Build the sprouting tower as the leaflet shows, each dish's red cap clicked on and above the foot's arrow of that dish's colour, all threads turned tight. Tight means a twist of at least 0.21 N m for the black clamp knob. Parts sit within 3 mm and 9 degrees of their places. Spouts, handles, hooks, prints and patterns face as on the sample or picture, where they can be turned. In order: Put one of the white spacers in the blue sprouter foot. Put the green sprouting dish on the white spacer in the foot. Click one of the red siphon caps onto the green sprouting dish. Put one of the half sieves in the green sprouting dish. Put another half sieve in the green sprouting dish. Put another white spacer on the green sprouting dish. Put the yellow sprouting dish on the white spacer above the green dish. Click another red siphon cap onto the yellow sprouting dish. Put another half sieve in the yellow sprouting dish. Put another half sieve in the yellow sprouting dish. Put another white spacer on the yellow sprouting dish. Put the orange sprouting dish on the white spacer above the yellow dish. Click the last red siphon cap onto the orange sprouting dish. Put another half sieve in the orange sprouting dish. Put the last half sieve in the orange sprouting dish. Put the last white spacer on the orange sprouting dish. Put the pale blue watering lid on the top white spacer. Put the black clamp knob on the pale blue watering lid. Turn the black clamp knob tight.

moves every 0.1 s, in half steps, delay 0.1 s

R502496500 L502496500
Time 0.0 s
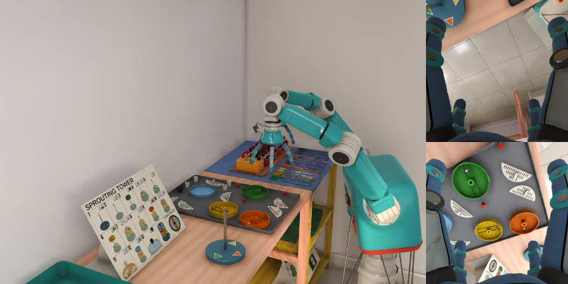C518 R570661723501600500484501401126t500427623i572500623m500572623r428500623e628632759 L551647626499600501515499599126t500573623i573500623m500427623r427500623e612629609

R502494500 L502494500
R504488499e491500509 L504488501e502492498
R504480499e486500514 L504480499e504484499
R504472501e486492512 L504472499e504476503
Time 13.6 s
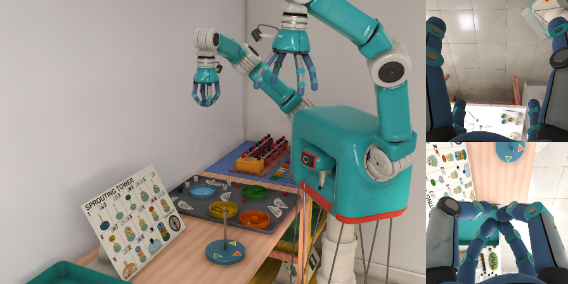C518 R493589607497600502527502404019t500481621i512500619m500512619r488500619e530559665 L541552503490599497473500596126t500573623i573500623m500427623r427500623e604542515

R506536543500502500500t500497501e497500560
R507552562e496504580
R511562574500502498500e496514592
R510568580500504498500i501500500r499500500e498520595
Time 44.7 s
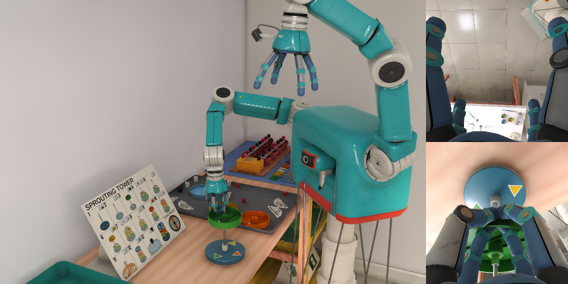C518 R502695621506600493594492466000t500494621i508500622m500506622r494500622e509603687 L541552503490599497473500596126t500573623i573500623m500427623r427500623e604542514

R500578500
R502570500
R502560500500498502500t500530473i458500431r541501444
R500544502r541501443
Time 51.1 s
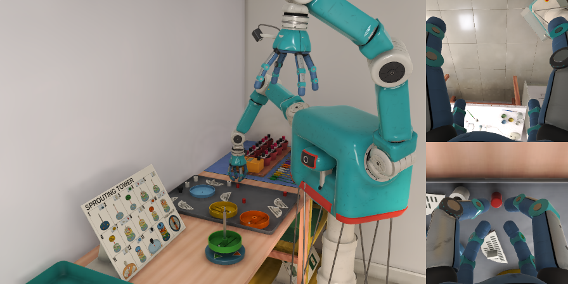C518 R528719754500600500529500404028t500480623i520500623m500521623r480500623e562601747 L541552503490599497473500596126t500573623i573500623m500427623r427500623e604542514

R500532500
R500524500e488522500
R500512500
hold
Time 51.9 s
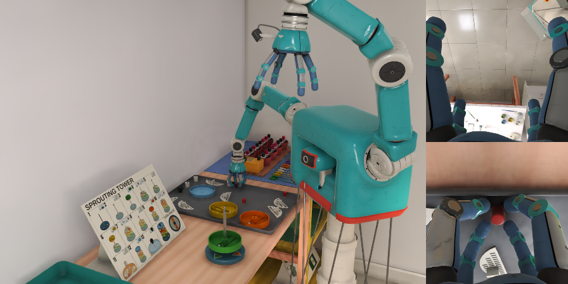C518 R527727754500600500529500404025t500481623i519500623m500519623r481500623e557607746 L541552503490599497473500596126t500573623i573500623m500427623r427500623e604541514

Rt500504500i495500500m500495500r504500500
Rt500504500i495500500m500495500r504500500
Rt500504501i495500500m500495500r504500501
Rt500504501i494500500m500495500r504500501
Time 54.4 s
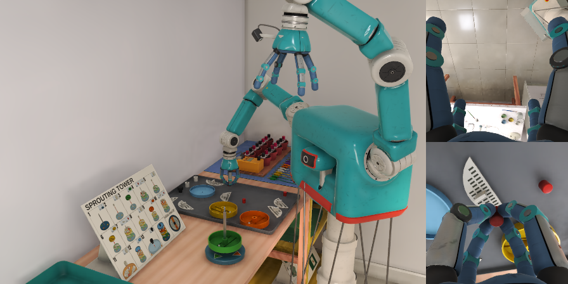C518 R516710721501600502498502400010t500489623i511500623m500511623r488500623e558601745 L541552503490599497473500596126t500573623i573500623m500427623r427500623e604541514

R468482400502530498500e438510471
R466482400502530500500e433510464
R466480402502528500500
R468482400502528500500
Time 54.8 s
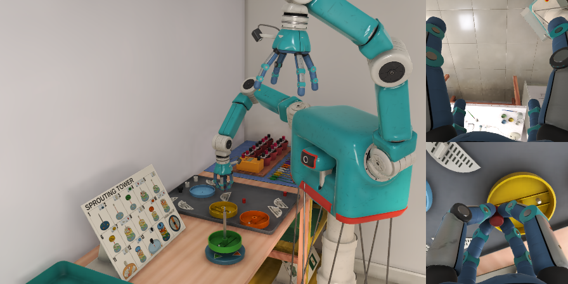C518 R508706699503600504476504403010t500489623i511500623m500511623r488500623e545604740 L541552503490599497473500596126t500573623i573500623m500427623r427500623e604541514

R468482400502530500500
R468480400502530500500
R468480400502530500500
R466482400502528500500
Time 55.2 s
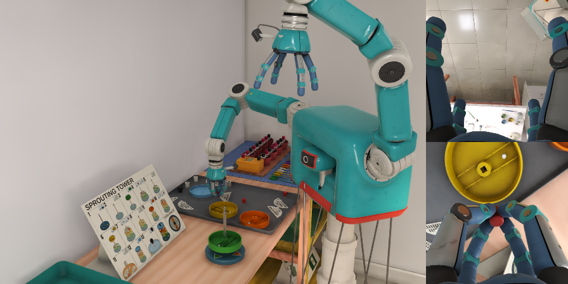C518 R501702678504600505456506411010t500489623i511500623m500511623r488500623e530607729 L541552503490599497473500596126t500573623i573500623m500427623r427500623e604541514

R466482402504528501500
R468480402504528501500e447506419
R468480400502528502500e452502414
R468480400502528502500
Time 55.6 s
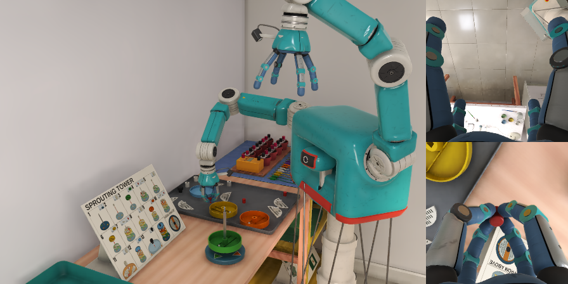C518 R493699656505600507438508422010t500489623i511500623m500511623r488500623e517610713 L541552503490599497473500596126t500573623i573500623m500427623r427500623e604542514

R468480402504528501500
R468482402504528503500
R468482398504528503500
R470482399502530502500
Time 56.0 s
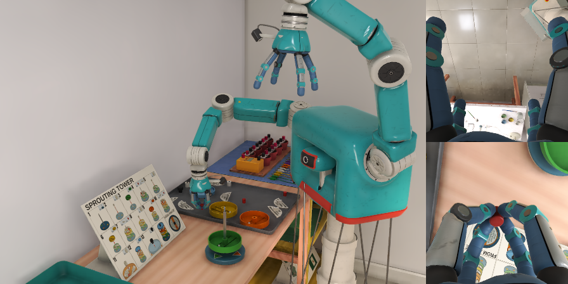C518 R486696634506599508422510438010t500489623i511500623m500511623r488500623e509612694 L541552503490599497473500596126t500573623i573500623m500427623r427500623e604542515

R483488398502530502500
R498496401504532503500e497510398
R524510405504534503500
R547520416504532503500
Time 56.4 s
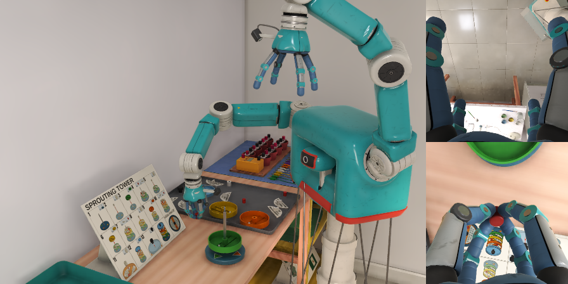C518 R483694612507599509410510459010t500489623i511500623m500511623r488500623e506615672 L541552503490599497473500596126t500573623i573500623m500427623r427500623e604542515

R563532432504528503500
R566536447504526503500
R560538466504520503500
R545534482502514502500
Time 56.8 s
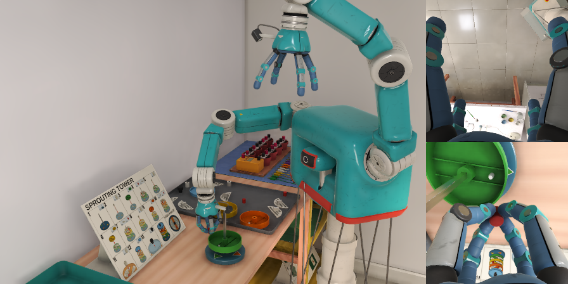C518 R496702598508599511403510479010t500489623i511500623m500511623r488500623e508619658 L541552503490599497473500596126t500573623i573500623m500427623r427500623e604541514

R528530500e501510490
R515524510e500508502
R507510509
hold
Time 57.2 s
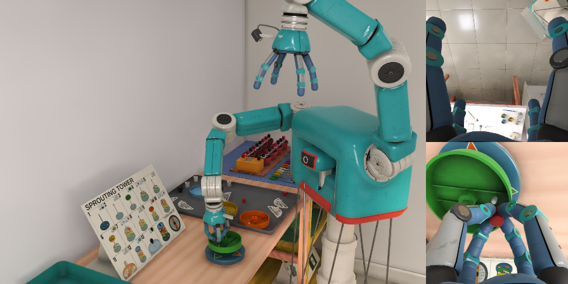C518 R502708597508599511402510483010t500489623i511500623m500511623r488500623e509622655 L541552503490599497473500596126t500573623i573500623m500427623r427500623e604542515

R500498500
R500498500
R502500502
R503508505
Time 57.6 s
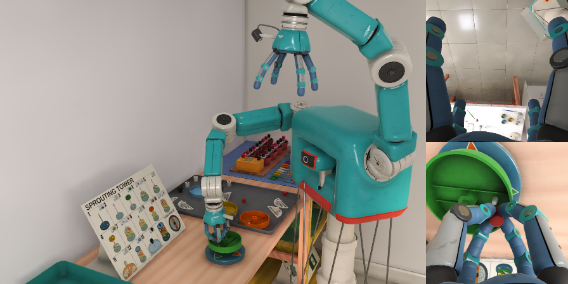C518 R502709598508599511402510483010t500489623i511500623m500511623r488500623e509622656 L541552503490599497473500596126t500573623i573500623m500427623r427500623e604542514

R505518509
R505520507
R503518505
R504516501
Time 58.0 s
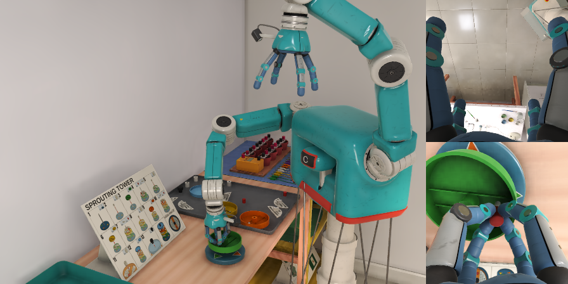C518 R502713599508599511402510483010t500489623i511500623m500511623r488500623e509625656 L541552503490599497473500596126t500573623i573500623m500427623r427500623e604542514

R504512499t500508496i487501493m500488494r512501494
R504506499t500503499i495500498m500496498r504500498
Rt500499500i501500500m500501500r499500500
Rt500498500i502500500m500502500r498500500
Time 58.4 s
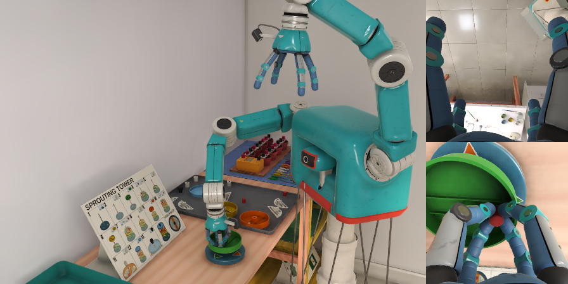C518 R503715599508599511402510483011t500488623i511500623m500512623r487500623e509627656 L541552503490599497473500596126t500573623i573500623m500427623r427500623e604541514

Rt500497500i504500500m500504500r497500500
Rt500496499i505500500m500505500r497500499
hold
Rt500499500i506500501m500506502r498500500
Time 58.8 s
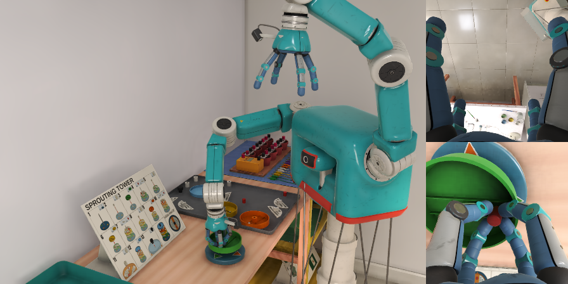C518 R503715599508599511402510483016t500484623i512500622m500512621r484500623e509627656 L541552503490599497473500596126t500573623i573500623m500427623r427500623e604542514

R500498500i507500502m500507502r499500500
R500490500i508500502m500508502
R500480498i508500502m500508502
R502478500505500497500i506500502m500507502r501500500
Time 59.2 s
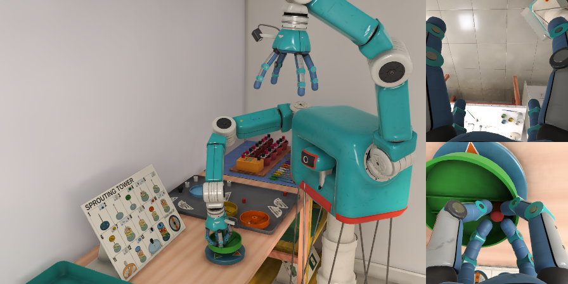C518 R503714599508599511402510483021t500483623i516500623m500517622r482500623e509626656 L541552503490599497473500596126t500573623i573500623m500427623r427500623e604542514

R503482505509500493500i501500500m500501500
R505488507511500494500m500498500
R505494505509500495500i498500499r500500501
R504496503505500497500t500499500
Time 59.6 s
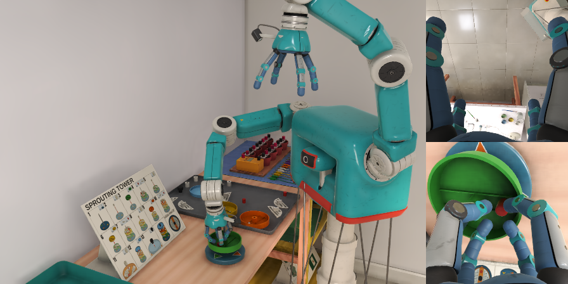C518 R503711600512598517402515483023t500483623i519500623m500519623r483500623e509625655 L541552503490599497473500596126t500573623i573500623m500427623r427500623e604542514

Ri499500500r499500500
Rm500499500
Rt500505500i496500500m500496500r505500500
Ri495500500m500495500r505500500
Rt500506500i495500500m500495500r505500500
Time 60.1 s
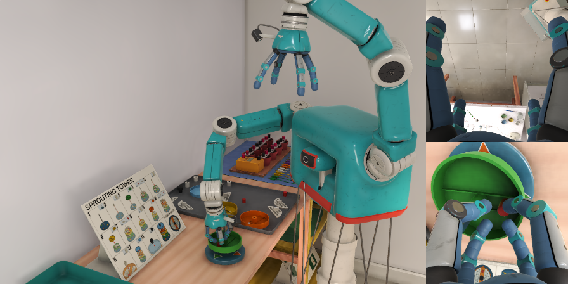C518 R504711600513597518403516484021t500483623i518500623m500517623r483500623e509625654 L541552503490599497473500596126t500573623i573500623m500427623r427500623e604542514

Rt500506500i495500500m500494500r506500500
Rt500506500i495500500m500494500r505500500
Rt500506500i494500500m500494500r506500500
Rt500506500i494500500m500494500r506500500
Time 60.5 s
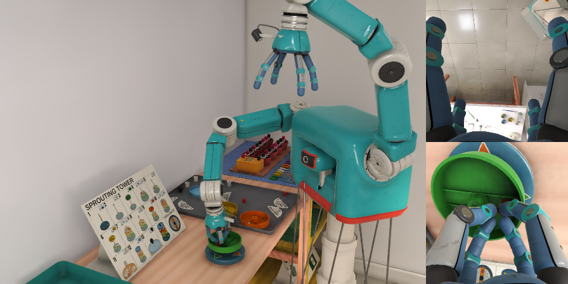C518 R504711600513597518403516484007t500491624i512500623m500511624r489500624e509625654 L541552503490599497473500596126t500573623i573500623m500427623r427500623e604542514

Ri494500499m500494499r506500499
Rt500503499
Rt500507496i492500496m500492496r509500495
Ri492500496m500492496r509500495
Ri492500496
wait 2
Rr508500496
R502498502
Rt500506497
Ri493500496
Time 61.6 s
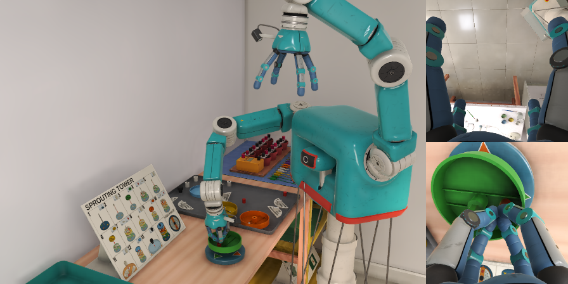C518 R504711600513597518403516484000t500495624i508500624m500507624r492500624e509625654 L541552503490599497473500596126t500573623i573500623m500427623r427500623e604542514

Rr507500496
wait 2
R500502502t500505496
R500510500
R502516500m500493496
R502518500t500505497i494500497
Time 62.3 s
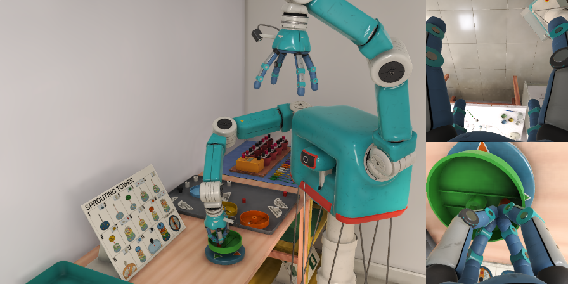C518 R503712600513597518403516484000t500494623i508500623m500506624r492500624e509626654 L541552503490599497473500596126t500573623i573500623m500427623r427500623e604542514

R502522502m500494497
R503526505r506500496
Ri495500498m500495498
R503524505i496500498
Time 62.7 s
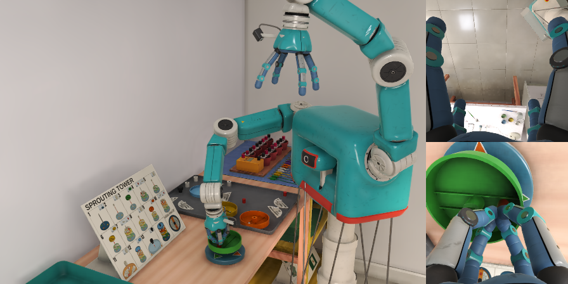C518 R503713600512598518403515484000t500494623i507500622m500505622r492500624e510627653 L542552503490599497473500596126t500573623i573500623m500427623r427500623e604541514

Rm500496498
hold
R503520505t500504497i497500499
R503508505
R502492502t500504498m500497499r506500497e499490494
R499472496t500500499i501500500m500501500r502500498
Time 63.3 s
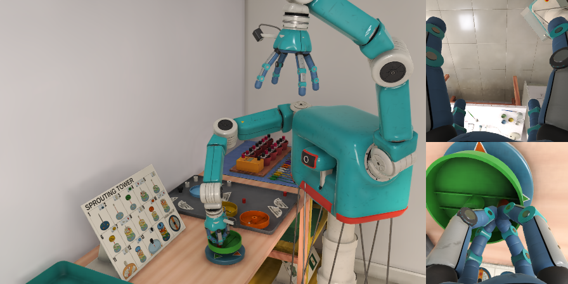C518 R503713600512598518403515483000t500494623i507500622m500505622r492500623e510627654 L542552503490599497473500596126t500573623i573500623m500427623r427500623e604542514

R490456488t500492500i508500501m500508501r494500500
R471456494t500486500i512500501m500513501r488500500
R448466507t500488500
R427482526t500493500
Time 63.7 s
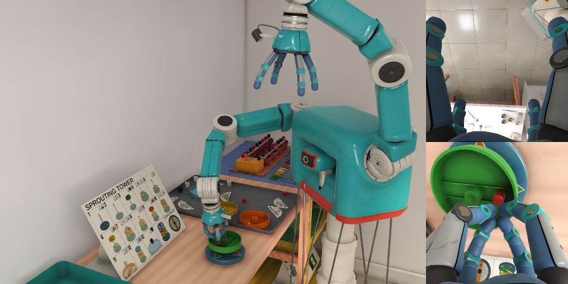C518 R500706599513597518403516484012t500487623i514500623m500512623r487500623e509623653 L541552503490599497473500596126t500573623i573500623m500427623r427500623e604542514

R413492544t500498500i502500500r497500500
R411498558498500502500t500501500m500501500
R417498567r501500500
R435500581i499500500e492498543
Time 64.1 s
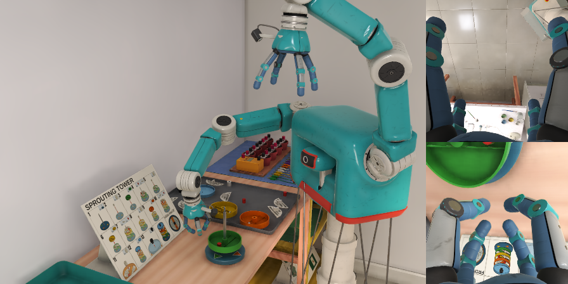C518 R482704607513598518403516484026t500480623i520500623m500519624r480500623e509624656 L541552503490599497473500596126t500573623i573500623m500427623r427500623e604541514

R456502595m500499500e489490561
R483504603i499500500r501500500
R504506608500500502500
R516506610498500502500i499500500r501500500
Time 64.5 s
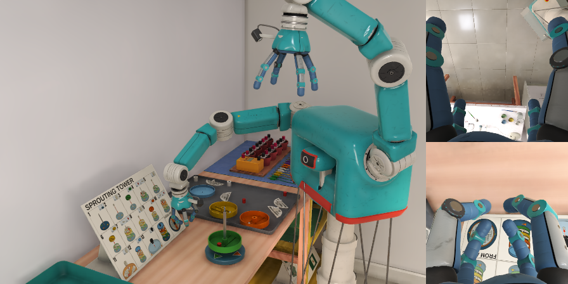C518 R472705627512598517403515483024t500482623i519500623m500519623r481500623e507623670 L541552503490599498473500596126t500573623i573500623m500427623r427500623e604542514

R518504608
R518504608e515478591
R521506606
R521506606
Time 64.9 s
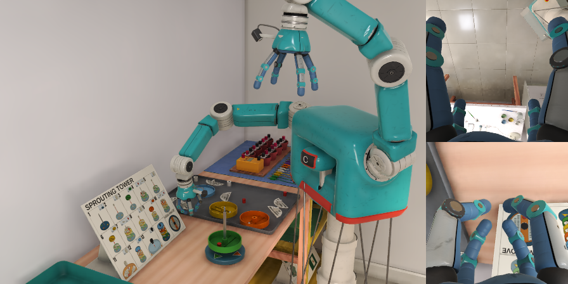C518 R475707651511598516402514483023t500482623i518500623m500518623r482500623e509619692 L541552503490599497473500596126t500573623i573500623m500427623r427500623e604542514

R518506608498500500500
R518506610
R518504608e538482570
R520504608500500500500
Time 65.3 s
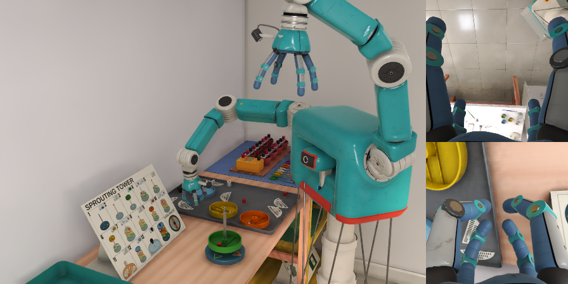C518 R479709674511598515402514483023t500482623i518500623m500518623r482500623e515616710 L541552503490599497473500596126t500573623i573500623m500427623r427500623e604542515

R519504606500500502500
R520506608
R519506606
R518506608498498500500
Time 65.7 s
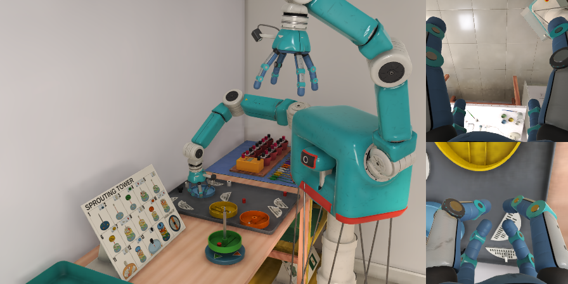C518 R483710698510598515402513483023t500482623i518500623m500518623r482500623e525613724 L541552503490599497473500596126t500573623i573500623m500427623r427500623e604542514

R519504606
R518504608e537490534
R518506608500500502500e530492527
R518506608
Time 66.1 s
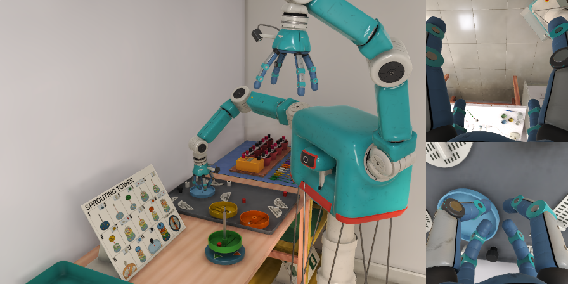C518 R487712721510598514402513482023t500482623i518500623m500518623r482500623e534612733 L541552503490599497473500596126t500573623i573500623m500427623r427500623e604542514

R519504606
R518504608
R517504606498500502500
R517504604
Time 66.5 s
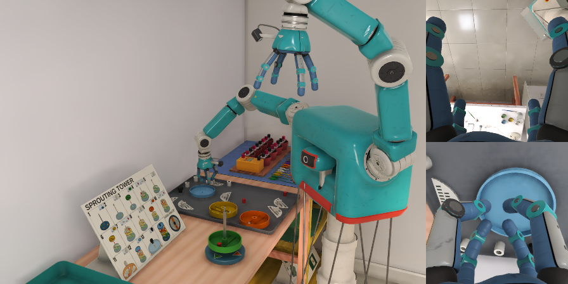C518 R491714745509599514402512482023t500482623i518500623m500518623r482500623e540612738 L541552503490599497473500596126t500573623i573500623m500427623r427500623e604542514

R516504595
R512502569
R508500544
R503500519
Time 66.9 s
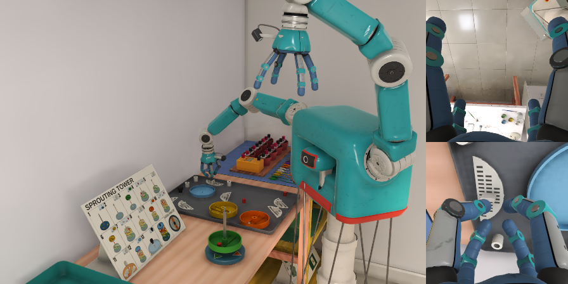C518 R495715764509599513402511482023t500482623i518500623m500518623r482500623e543616740 L541552503490599497473500596126t500573623i573500623m500427623r427500623e604542514

hold
hold
hold
hold
R504510501
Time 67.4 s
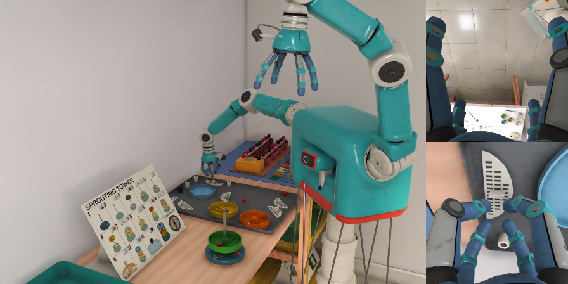C518 R495716767509599513402511482023t500482623i518500623m500518623r482500623e543616740 L541552503490599497473500596126t500573623i573500623m500427623r427500623e604542514

R508524501
R510534501
R508536503
R506532503
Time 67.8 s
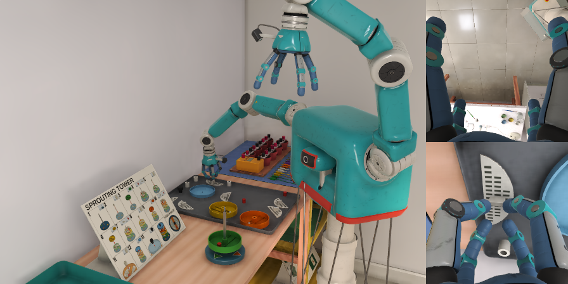C518 R496720767509599513402511482023t500482623i518500623m500518623r482500623e543619740 L541552503490599497473500596126t500573623i573500623m500427623r427500623e604542514

R504524503
R502512502
hold
R502496500500498502500
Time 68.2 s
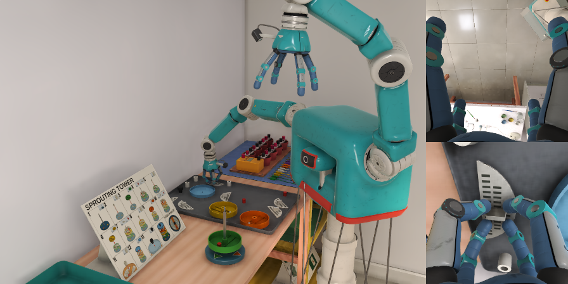C518 R497726768509599513402511482023t500482623i518500623m500518623r482500623e541624739 L541552503490599497473500596126t500573623i573500623m500427623r427500623e604542514

Rt500503501i495500500m500495500r505500500
R502498500500500500500t500504501i494500500m500494500
R500498500t500505500i494500500m500494500r506500500
Rt500506500i494500500m500494500r506500500
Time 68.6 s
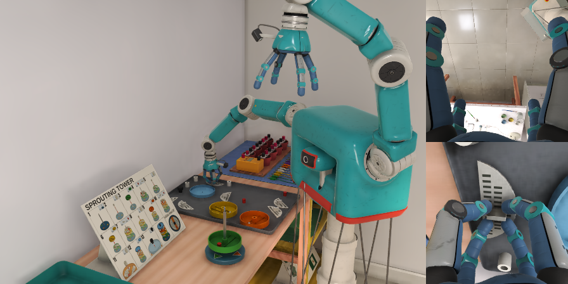C518 R497726768508599513402511481018t500484624i515500624m500515624r485500624e542624739 L541552503490599497473500596126t500573623i573500623m500427623r427500623e604542514

Rt500506500i494500500m500494500r506500500
Ri499500499m500498499
Rt500504497i492500495m500492495r507500495
Rt500508494i486500491m500486491r514500491
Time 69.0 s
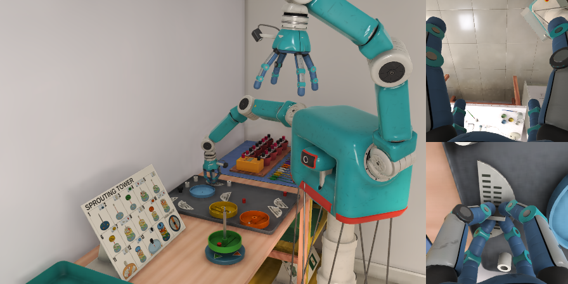C518 R497726767509599513402511481010t500488624i512500625m500512625r489500625e542624739 L541552503490599497473500596126t500573623i573500623m500427623r427500623e604542514

Rt500511492i482500489m500482489r517500488
Ri483500490r516500490
Ri484500491m500484491r515500491
Rt500509495
